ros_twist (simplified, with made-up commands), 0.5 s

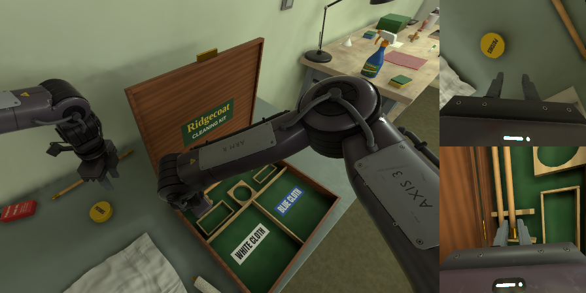R 477 72 35, 46 -3 -89, -68 -65 -34, 17. L 494 324 102, 0 0 -100, 100 0 0, 36. Base. Head 0 46. Camera 137 3 620, 69 0 -72, 0 -100 0

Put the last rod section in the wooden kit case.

right_twist: {linear: {x: -0.028, y: -0.001, z: 0.048}, angular: {x: 0.01, y: 0.02, z: -0.02}}
right_gripper: {position: 0.017}
left_twist: {linear: {x: 0.006, y: 0.042, z: 0.000}, angular: {x: 0.01, y: -0.01, z: 0.17}}
left_gripper: {position: 0.026}
cmd_vel: {linear: {x: 0.000, y: 0.000}, angular: {z: 0.000}}
head: {pan: 0.00, tilt: 0.00}
